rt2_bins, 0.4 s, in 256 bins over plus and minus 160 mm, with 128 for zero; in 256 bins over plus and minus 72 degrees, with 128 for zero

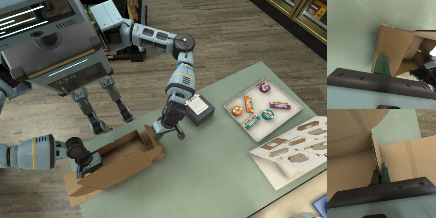R 547 -120 803, 50 0 -87, -2 -100 -1, 3. L 534 209 861, 0 -48 -88, -1 -88 48, 0. Base. Camera 833 140 1703, -44 17 -88, 48 88 -7

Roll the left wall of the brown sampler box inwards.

0 128 128 128 128 128 128 242 128 119 135 131 129 128 255 128 128 128
